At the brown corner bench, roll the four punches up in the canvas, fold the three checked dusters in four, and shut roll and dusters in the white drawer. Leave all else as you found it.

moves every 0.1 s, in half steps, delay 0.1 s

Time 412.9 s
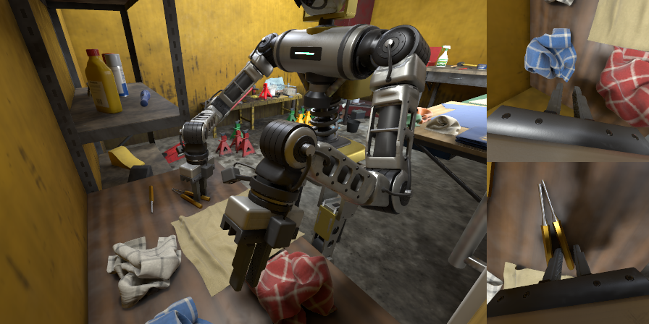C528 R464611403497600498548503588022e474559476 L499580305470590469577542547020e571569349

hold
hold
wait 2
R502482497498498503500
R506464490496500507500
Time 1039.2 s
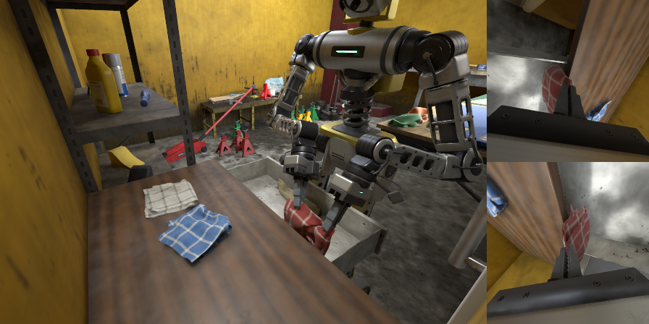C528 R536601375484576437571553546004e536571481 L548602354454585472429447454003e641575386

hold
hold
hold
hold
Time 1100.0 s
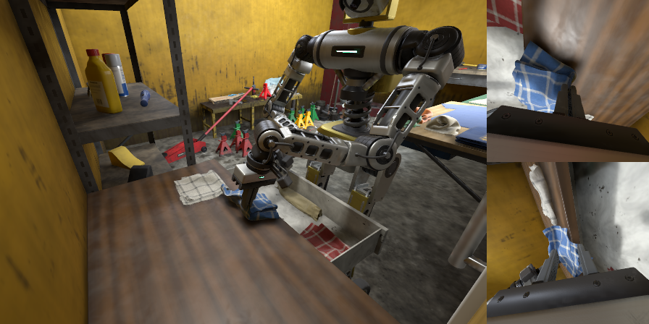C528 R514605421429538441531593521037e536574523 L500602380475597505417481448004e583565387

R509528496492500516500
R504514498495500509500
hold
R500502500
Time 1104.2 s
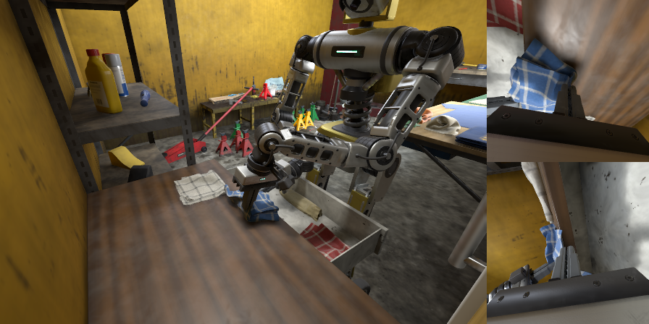C528 R511612411418524449520597513002e543579507 L501604380475597505417481448004e584566387

R513500494500510500500 L500504500
R513500494500512500500 L502504501
R513500494500510500500 L502504501
R510500495500508500500 L502504501
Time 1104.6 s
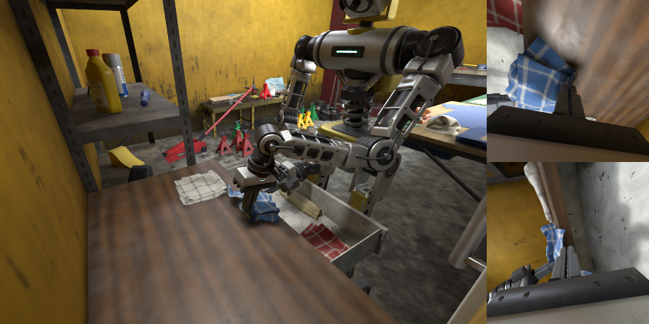C528 R514612410414524456521597511002e547580503 L501605380475597505417481448004e584566388

R507502497500506500500
hold
hold
hold
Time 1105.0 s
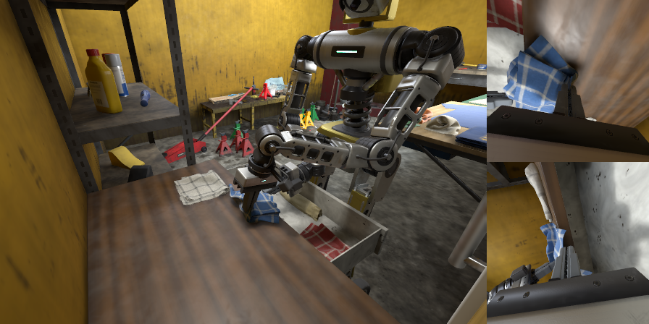C528 R515612409412524459522597511002e550580500 L501605380475597505417481448004e585566388

hold
L500500500498500499510
L500500500498500499506
hold
hold
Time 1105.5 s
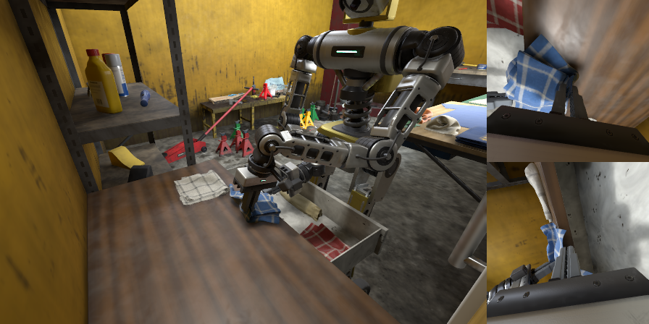C528 R515612409412524459522597511002e550580500 L501605380475597505417481448010e585566388

hold
hold
hold
hold
hold
hold
hold
hold
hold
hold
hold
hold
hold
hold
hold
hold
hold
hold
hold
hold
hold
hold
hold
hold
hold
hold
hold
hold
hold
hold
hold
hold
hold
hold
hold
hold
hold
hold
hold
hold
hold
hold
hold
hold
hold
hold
L500500500500500500509
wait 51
L500484500502500501500
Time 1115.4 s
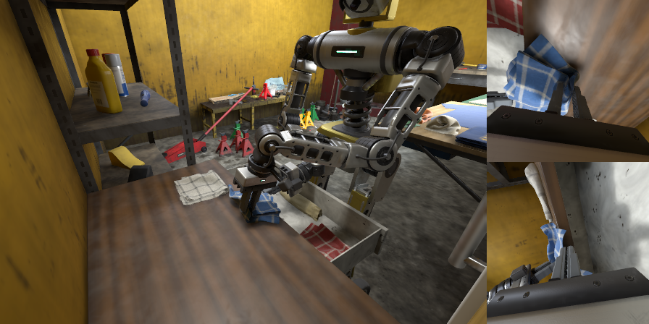C528 R515612409412524459522597511002e550580500 L501605380475597505417481448019e585566388

L501464498502500501503
L504450498
L508446498
L511464497495504509500e514508499
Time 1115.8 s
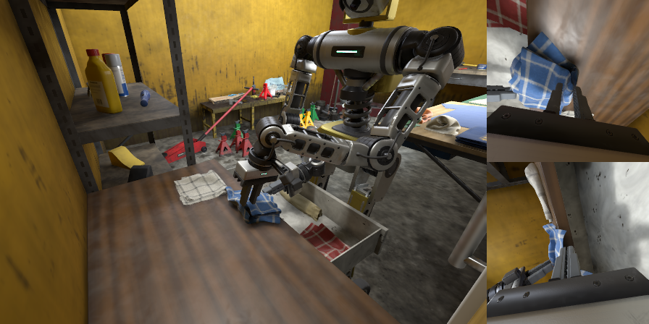C528 R515612409412524459522597511002e550580500 L501598380475597505417481448022e584565387

L516486496490508517504e536524503
L524498498486512522500
L531498500485512524500
L536498503483512525500
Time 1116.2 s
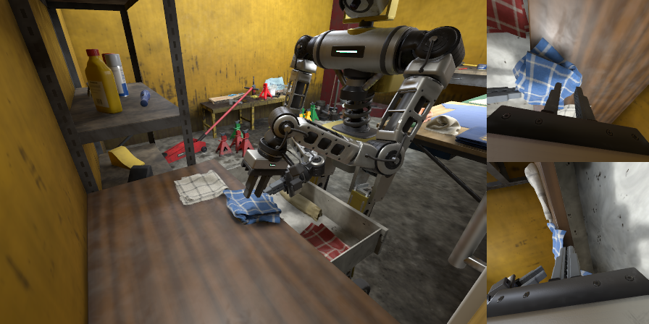C528 R515612409412524459522597511002e550580500 L506593380462593500417466456026e595571386

L541496506483514525503
L544496508483514525500
L543498510483512525500
L538498514484512526500
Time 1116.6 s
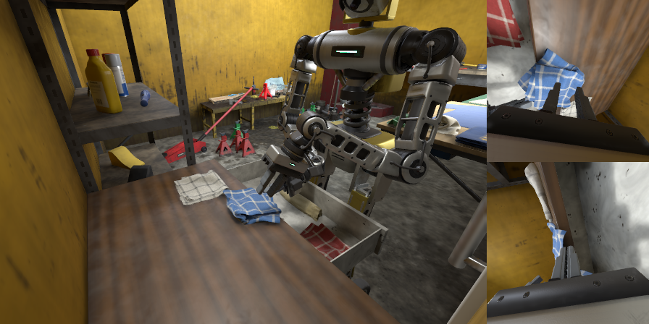C528 R515612409412524459522597511002e550580500 L514592381447585493421448468029e609576386

L535498516487514525503
L535502519489516526500
L536508522492516528500
L536516525494516529500
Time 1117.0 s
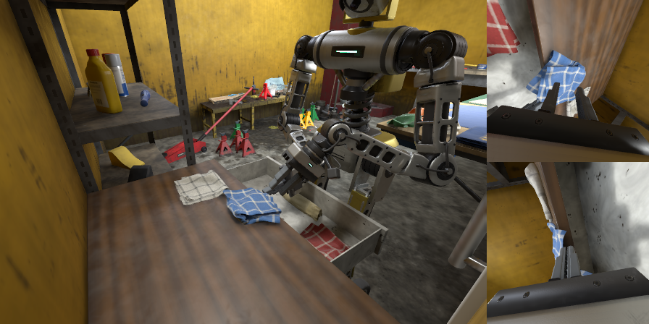C528 R515612409412524459522597511002e550580500 L522592384431572491430431482032e628577386

L536522525492516528500e591484516
L533526523492516528500
L529528522494516529503
L519532519495516527500
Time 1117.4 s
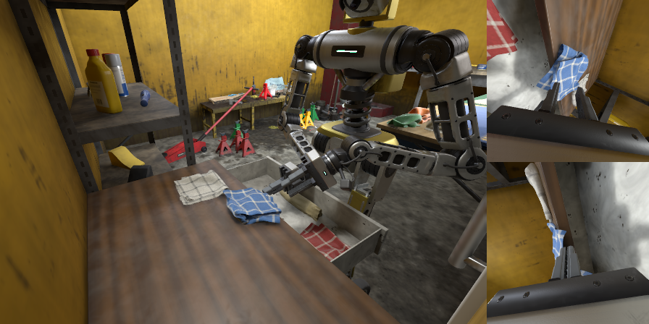C528 R515612409412524459522597511002e550580500 L531597390415553498448415495032e651573388

L511536516497514528500
L506544513499514528500
L504550512502514527500
L502542508503510523500
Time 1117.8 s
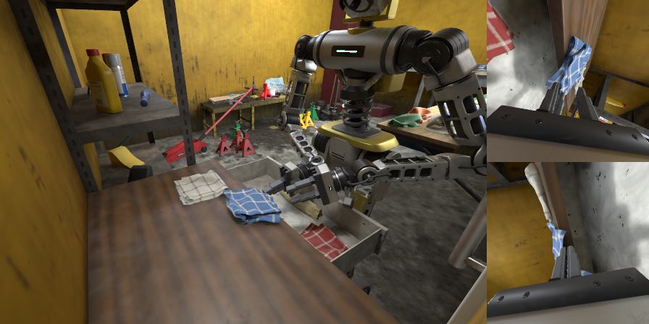C528 R515612409412524459522597511002e550580500 L533606394406534507466406502035e654570384

L500532507501508517500
L500518504
hold
hold
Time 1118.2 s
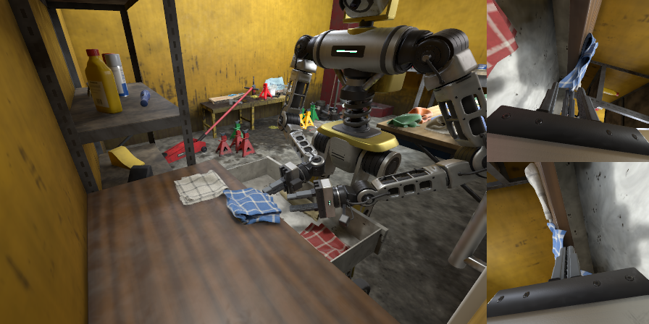C528 R515612409412524459522597511002e550580500 L533612395404524512476403502035e652570383

hold
L494508499500502500506
L487516499500504500511
L480514497498506499500
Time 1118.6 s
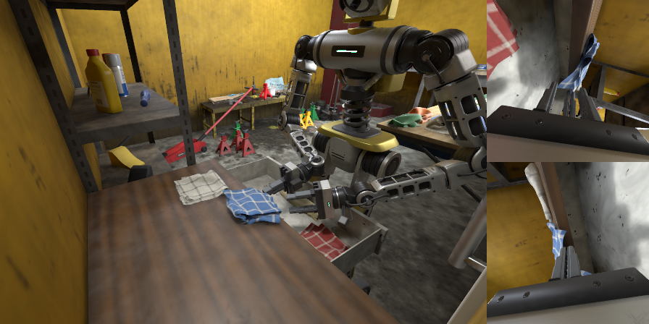C528 R515612409412524459522597511002e550580500 L533614395404524513476403503046e651570382

L475510499498506499500
L468506502500504500500
L464502506
L468500506500502500500
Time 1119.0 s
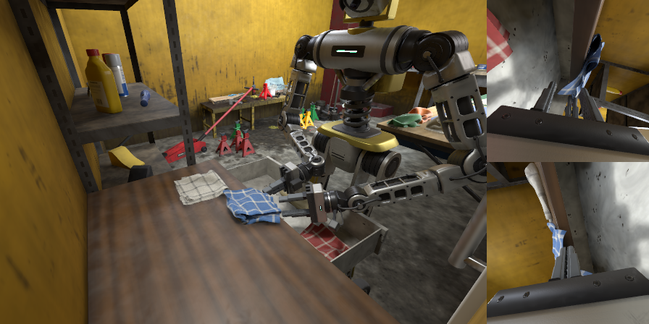C528 R515612409412524459522597511002e550580500 L525615395404524516476403504046e643572379

L475500506
hold
hold
L500500500
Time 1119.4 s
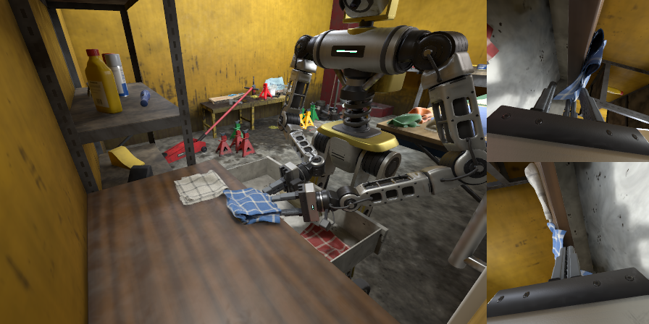C528 R515612409412524459522597511002e550580500 L522615396404524517476403504046e640572379

hold
L500500500500500500495
L500498500
L501494498500500500484
L504490498
L505488499500500500473
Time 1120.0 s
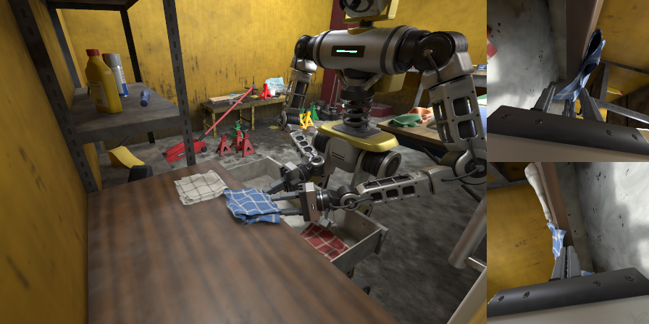C528 R515612409412524459522597511002e550580500 L522614396404524517476403504046e641572378

L504488500
L504488500500500500495
L503490499
L504494498
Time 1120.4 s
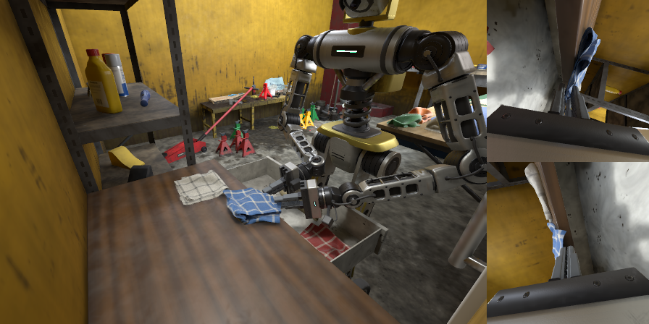C528 R515612409412524459522597511002e550580500 L523612395404524517476403504013e642571378

L503496499
hold
hold
hold
L500500500500500500495
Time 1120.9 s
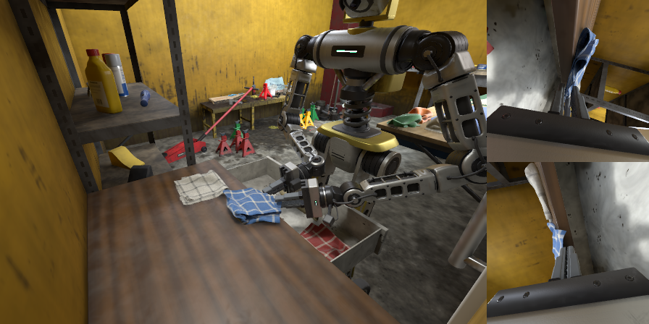C528 R515612409412524459522597511002e550580500 L524611395404524517476403504013e643571377

hold
hold
hold
L500502500500500500495
hold
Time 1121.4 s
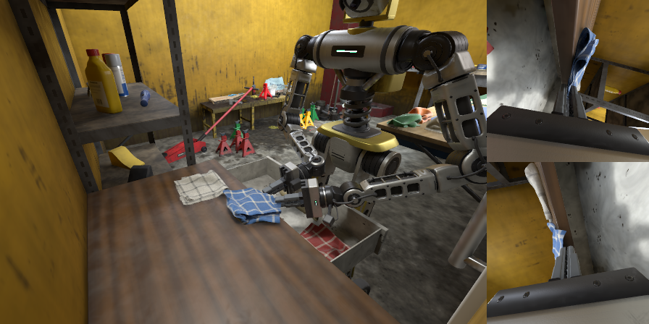C528 R515612409412524459522597511002e550580500 L524611395404524517476403504002e643571378

hold
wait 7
R501500498500498500500
R504500498500494500500 L502498501500502500500
R507500497500492500500
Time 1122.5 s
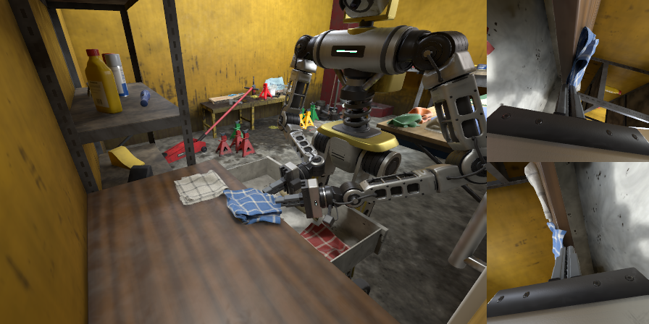C528 R516612409413524458522597511002e550580500 L524611395404524517476403504002e643571378

R508500495500490500500 L500498500500502500500
R509500494500488500500 L500496500500502500500
R509500494500488500500 L500496500500502500500
R509500494500488500500 L500496500500504500500
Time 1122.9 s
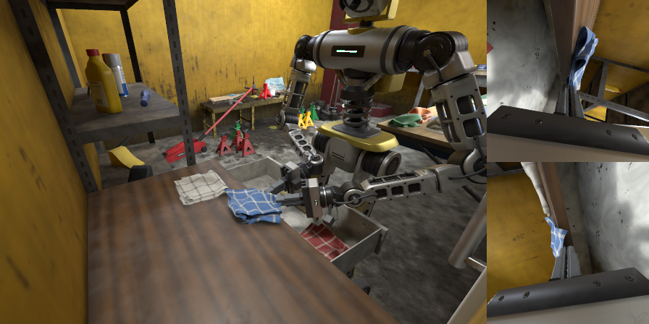C528 R518612408417524450520597513002e548580503 L524611396405524519476403505002e642570376

R510500495500486500500
R510500495500486500500 L500498500500502500500
R509502494500488500500 L500498500500502500500
R509500494500488500500 L500496500500502500500
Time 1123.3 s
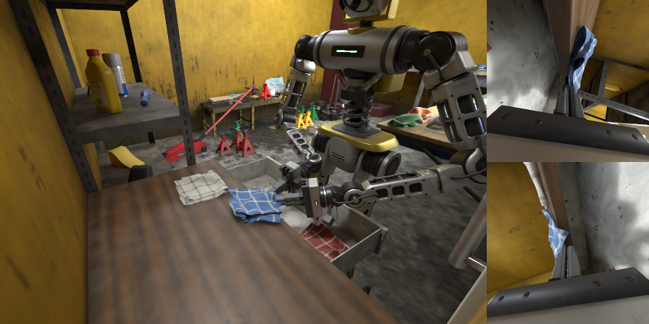C528 R520613406422524442519597515002e545579505 L524610396405524521476403505002e642569374

R509500494500488500500 L500496500500502500500
R507500497500490500500 L499498502500502500500
R505500496500494500500
L500500500
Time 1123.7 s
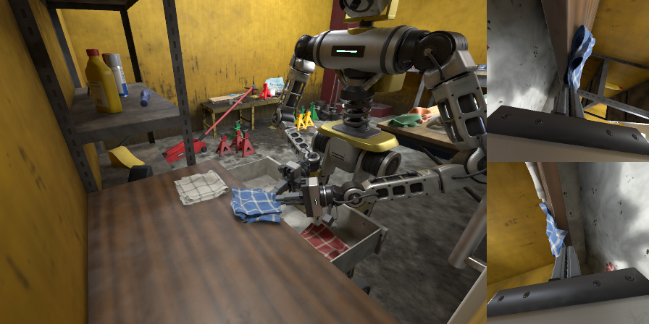C528 R521613405426524437518597516002e544579507 L524609396405524522476403505002e641568372

hold
hold
R500498500498500499506
R500494500498498499510 L500502500
R500494500 L500504500
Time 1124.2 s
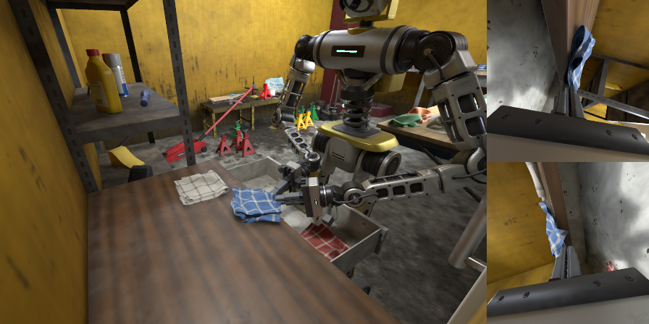C528 R521612405427524436518597516012e543579507 L524609396405524522476403505002e641568372

R498494499500500500506 L500504500
R498494499
R498494499 L500502500
hold
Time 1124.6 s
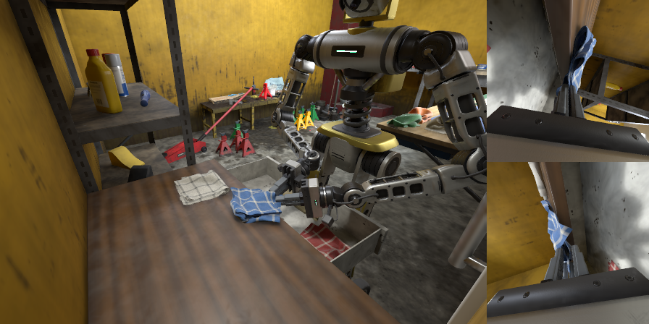C528 R521611405427524436518597516018e543579507 L524610396405524522476403505002e641568372

hold
hold
R500500500 L499498502
R500498500500500500505 L498496503
R498496499 L495496504
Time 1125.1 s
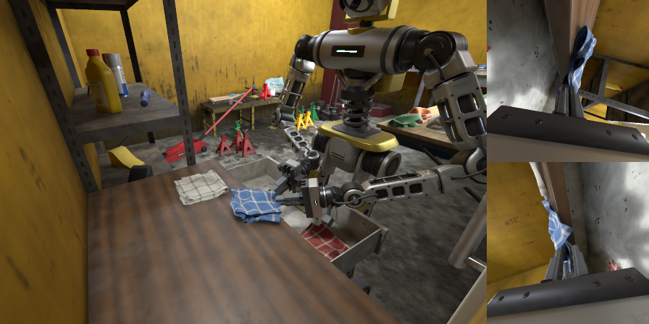C528 R521610405427524436518597516022e543579507 L524610396405524522476403505002e641569373

R498496499 L494496506
L494496506
L494498506
L494500506
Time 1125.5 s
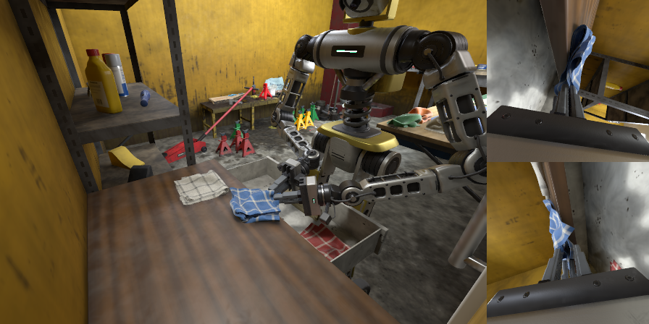C528 R521610405427524436518597516023e543579507 L522609397405524522476403505002e641569373

L493500507
R501498498 L493500507
L493500507
L494500506
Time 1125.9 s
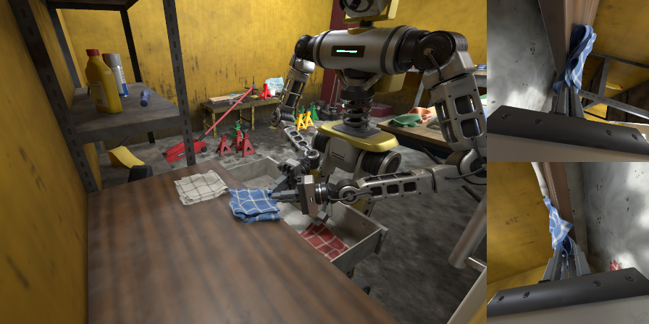C528 R521610404427524436518597516023e543579507 L521609399405524522476403505002e639570375

L495500504
hold
hold
hold
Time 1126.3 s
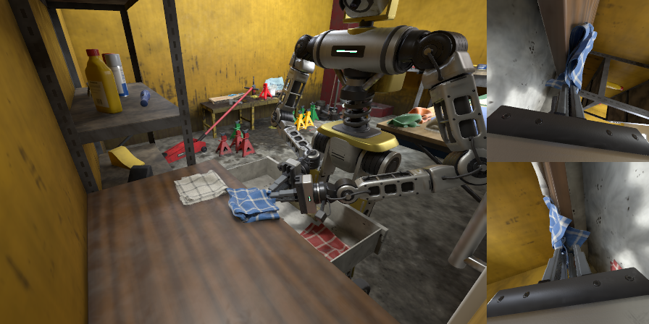C528 R521610404427524436518597516023e543579507 L520609399405524522476403505002e639571375

hold
hold
hold
hold
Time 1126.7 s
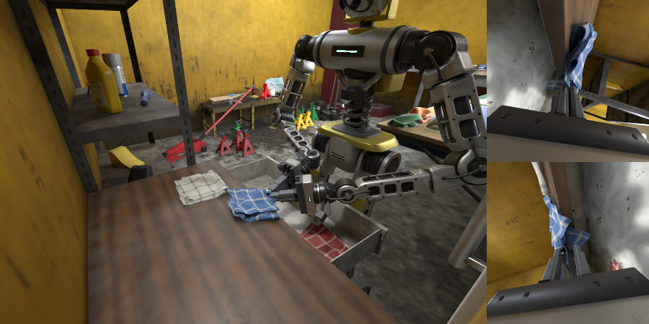C528 R521610404427524436518597516023e543579507 L520609399405524522476403505002e639571375

hold
hold
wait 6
R498500511502502501500 L500500500499502502500
R497502520502502501503
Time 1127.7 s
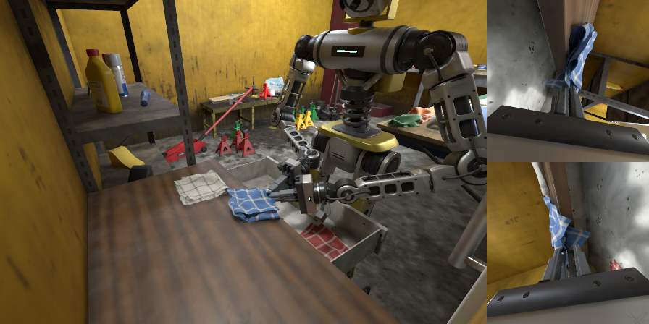C528 R521610405427524436518597516023e543579508 L520609399405524522476403505002e639570375

R496502526500504500500
R497504524500506500513 L500496500
R498512515500506500500 L501490498
R497522505500504500513 L501484498
